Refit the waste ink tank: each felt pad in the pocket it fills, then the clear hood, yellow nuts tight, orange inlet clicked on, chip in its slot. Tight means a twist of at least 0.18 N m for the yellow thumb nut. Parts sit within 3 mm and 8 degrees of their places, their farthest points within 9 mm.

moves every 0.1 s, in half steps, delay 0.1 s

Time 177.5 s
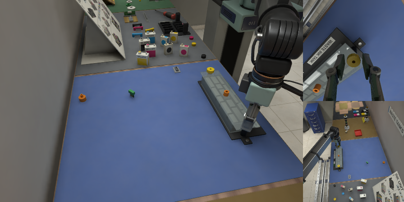C541 R566601344500600500457500410035e575546367

R500500500500350500500
R500500500500350500500
R500500500500350500500
R500500500500366500488
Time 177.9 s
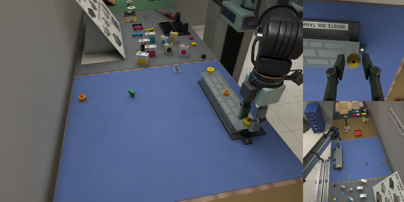C541 R566601344500600500537500407035e575546367

R500500500500442500500
R500500500500530500500
R500500500500600500500
R500502500500632500500
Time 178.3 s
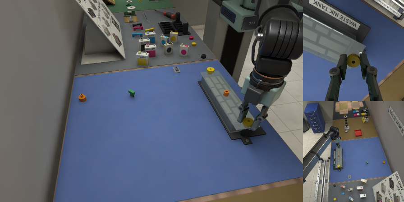C541 R566601344500600500560500420026e575546367

R500502500500644500495
R500500500500648500500
R500500500500650500500
R500500500501650502500
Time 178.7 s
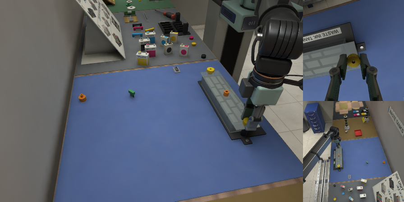C541 R566601344500600500487500401026e575546367

R500500500501650502500
R500500500500650500500
R500500500500650500500
R500500500500650500500
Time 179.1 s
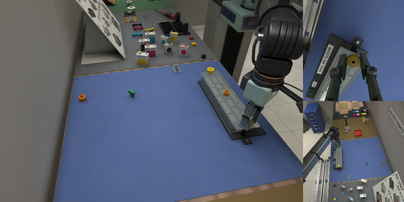C541 R566601344500600500418500442026e575546367

R500500500500650500500
R500500500500650500500
R500500500500652500500
R500500500500652500500
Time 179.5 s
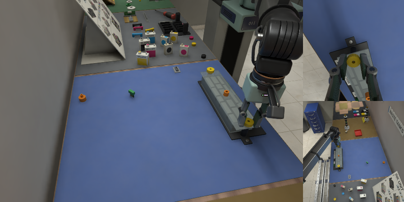C541 R566601344500600500402500520026e575546367

R501500502500650500500
R501500502500650500500
R501500502500650500500
R501500502500650500500
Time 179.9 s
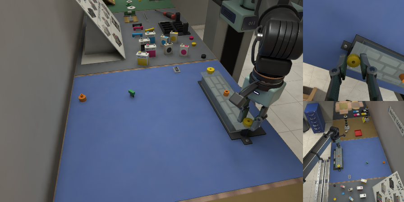C541 R566601344500600500449500586026e575546367

R500500500500650500500
R500500500500650500500
R500500500500650500500
R500500500500650500500
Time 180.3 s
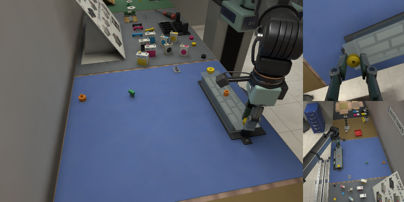C541 R566601344500600500528500596026e575546367

R500500500500650500500
R500500500500650500500
R500500500500650500500
R500500500500644500500
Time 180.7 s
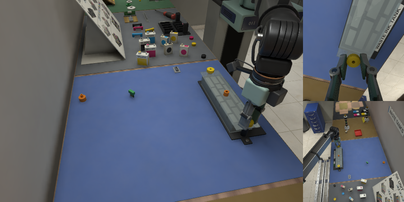C541 R566601344500600500589500545026e575546367

R500500500500606500500
hold
hold
hold
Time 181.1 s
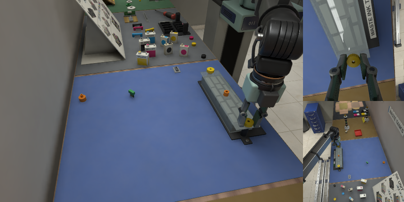C541 R566601344500600500600500492026e575546367

hold
hold
R500500500500456500510
R500500500500410500509
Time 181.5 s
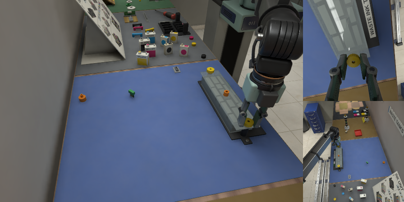C541 R566601344500600500600500491026e575546367

R500500500500372500500
R500500500500358500500
R500500500502352499500
R500500500502350499500
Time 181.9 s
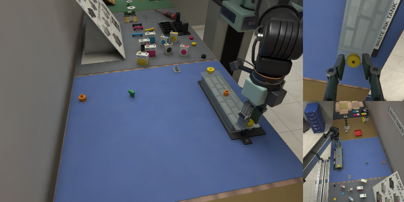C541 R566601344500600500584500554035e575546367

R500500500500350500500
R500500500500350500500
R500500500500350500500
R500500500500350500500
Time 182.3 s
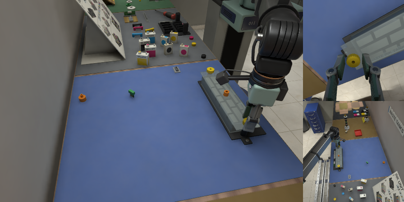C541 R566601344500600500518500598035e575546367

R500500500500350500500
R500500500500350500500
R500500500500350500500
R500500500500350500500
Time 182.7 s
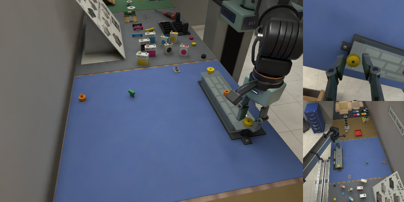C541 R566601344500600500440500580035e575546367

R500500500502350499500
R500500500502350499500
R500500500500350500500
R500500500500350500500
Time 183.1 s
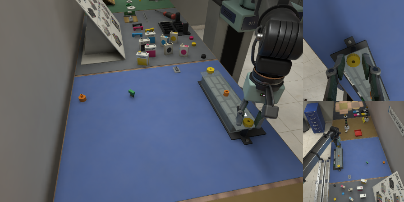C541 R566601344500600500401500511035e575546367

R500500500500350500500
R500500500500350500500
R500500500500350500500
R500500500500350500500
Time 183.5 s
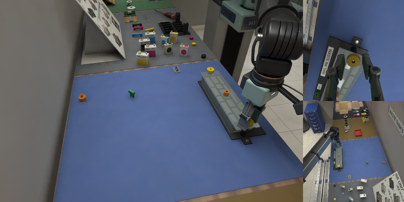C541 R566601344500600500424500434035e575546367

R500500500500350500500
R500500500500350500500
R500500500500350500500
R500500500500350500500
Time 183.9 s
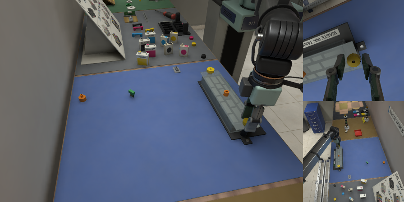C541 R566601344500600500497500400035e575546367

R500500500500350500500
R500500500500364500488
R500500500500440500500
R500500500500530500500
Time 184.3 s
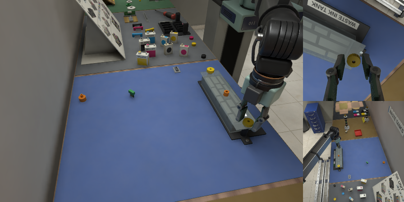C541 R566601344500600500568500427035e575546367

R500500500500600500500
R500500500500634500500
R500500500500644500500
R500500500500648500497
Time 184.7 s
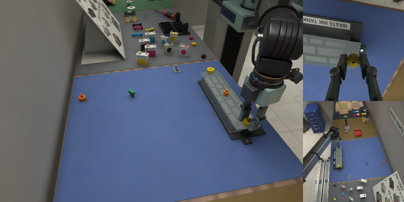C541 R566601344500600500527500404025e575546367

R500500500500650500500
R500500500500650500500
R500500500500650500500
R500500500500650500500
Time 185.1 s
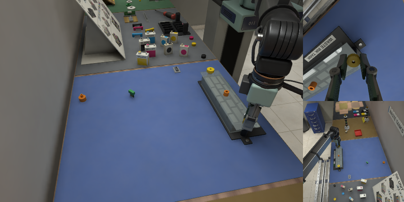C541 R566601344500600500448500414025e575546367

R500500500500650500500
R500500500500650500500
R500498500500650500500
R500498500500650500500
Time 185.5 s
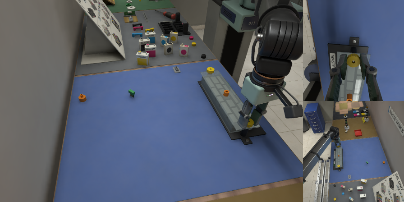C541 R566601344500600500402500480025e575546367

R500498500500650500500
R500498500500650500500
R500498500500652500500
R500498500500652500500
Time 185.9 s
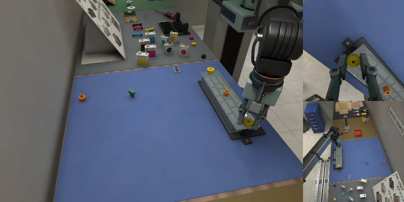C541 R566601344500600500418500558025e575546367

R500498500500650500500
R500498500500650500500
R500498500500650500500
R500498500500650500500
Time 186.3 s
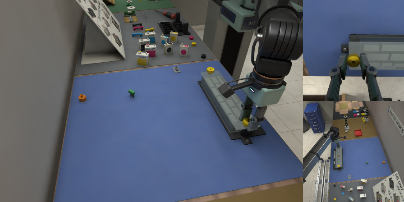C541 R566601344500600500487500599025e575546367

R500498500500650500500
R500498500500650500500
R500498500500650500500
R500498500500650500500
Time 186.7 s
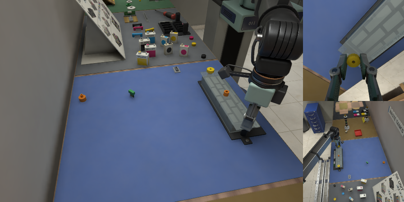C541 R566601344500600500564500577025e575546367

R500498500500650500500
R500498500500644500500
R500498500500606500500
hold
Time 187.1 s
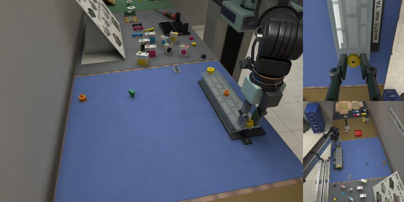C541 R566601344500600500600500507025e575546367

hold
hold
hold
hold
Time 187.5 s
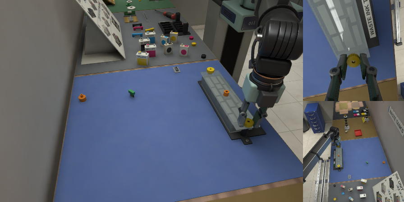C541 R566601344500600500600500490025e575546367

R500498500500456500510
R500498500500410500500
R500498500500372500500
R500500500500356500500
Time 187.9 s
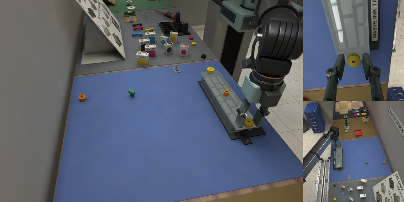C541 R566601344500600500599500517035e575546367

R500500500500352500500
R500500500500350500500
R500500500500350500500
R500500500500350500500
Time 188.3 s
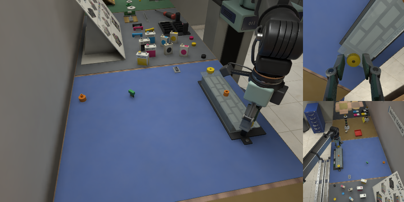C541 R566601344500600500556500583035e575546367

R500500500500350500500
R500500500500350500500
R500500500500350500500
R500500500500350500500
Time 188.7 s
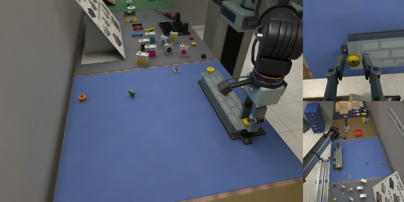C541 R566601344500600500477500597035e575546367

R500500500500350500500
R500500500500350500500
R500500500500350500500
R500500500500350500500
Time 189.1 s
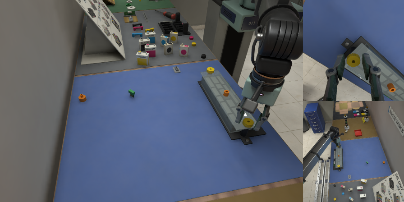C541 R566601344500600500413500549035e575546367

R500500500500350500500
R500500500500350500500
R500500500500350500500
R500500500500350500500
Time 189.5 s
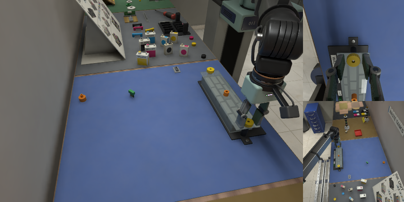C541 R566601344500600500405500470035e575546367

R500500500500350500500
R500500500500350500500
R500500500500350500500
R500500500500350500500
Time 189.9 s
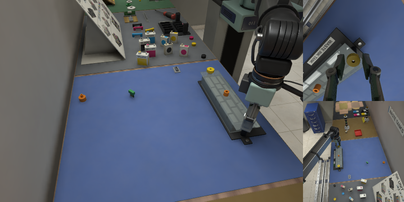C541 R566601344500600500457500410035e575546367

R500500500500350500500
R501500502500350500500
R501500502500350500500
R500500500500366500488
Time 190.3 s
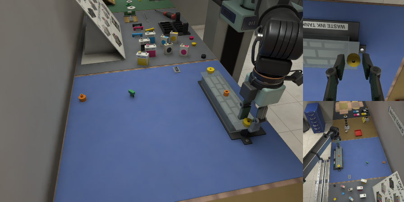C541 R566601344500600500537500407035e575546367

R500500500500442500500
R500500500500530500500
R500500500500598500500
R500500500500632500496
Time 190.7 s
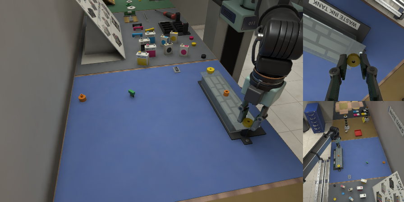C541 R566601344500600500560500420026e575546367

R500500500500644500500
R500500500500648500496
R500500500500650500500
R500500500500650500500
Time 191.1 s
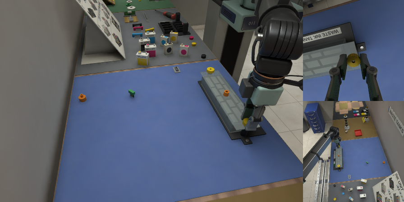C541 R566601344500600500487500401026e575546367

R500500500500650500500
R500500500500650500500
R500500500500650500500
R500500500500652500500
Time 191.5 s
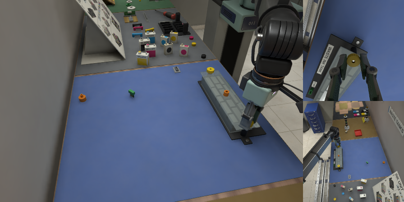C541 R566601344500600500418500442026e575546367

R500500500500652500500
R500500500500650500500
R500500500500650500500
R500500500500650500500
